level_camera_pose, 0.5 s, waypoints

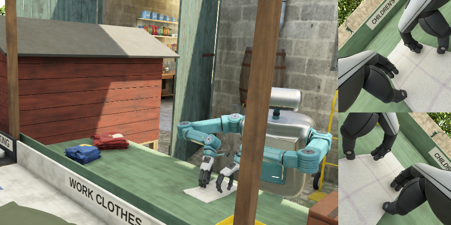R 232 702 1641, 1 100 -5, -46 -4 -89, 40, tips 14 19 124, 21 74 125, 4 74 126. L 314 690 1566, -6 100 0, 84 4 55, 43, tips 15 -18 124, 21 -76 126, 4 -76 126. Base. Camera 718, 1 20 98, 100 -6 0
R558676660501600495454496411040t500500500i500500500m500500500 L578672642494600500584504555043t500500500i500500500m500500500 B500500500

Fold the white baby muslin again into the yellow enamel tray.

R558676660501600495454496411012t502518497i499488498m500492499 L578673641494600500584504554043i500501500
